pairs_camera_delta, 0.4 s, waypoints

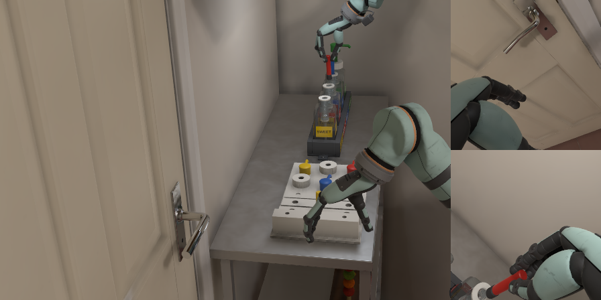R 271 -244 1829, 1 89 45, -97 -9 22, 2, tips 12 30 104, 21 46 106, 5 45 105. L 188 133 1152, 8 90 43, 99 -11 6, 81, tips 13 10 103, 18 -89 104, 3 -89 105. Base. Camera 828, -7 -90 -44

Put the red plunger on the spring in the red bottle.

R: position x=+3 y=+22 z=+9 rotation rx=-0.7 ry=-1.2 rz=+2.6 grip=-2 thumb thumb_x=+2 thumb_y=+13 thumb_z=-4 index index_x=-2 index_y=-9 index_z=-4 middle middle_x=+0 middle_y=-5 middle_z=-3 | L: position x=+0 y=+0 z=+0 rotation rx=+0.5 ry=-0.2 rz=+0.0 | base forward=+0 left=-1 turn_left=+0.0
